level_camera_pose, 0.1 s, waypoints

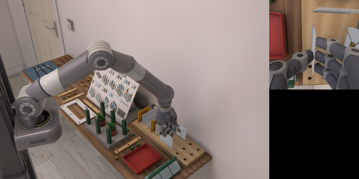R 147 1093 1166, 8 100 5, 77 -9 63, 0, tips 0 -12 175, 30 9 177, 0 9 178, -30 10 178. Camera 2026, -1 57 82, 100 2 0
R537773542508600505577491563000t500500500i500500500m500500500r500500500

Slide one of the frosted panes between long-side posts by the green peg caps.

Rt500512495i500495498m500494498r500495498
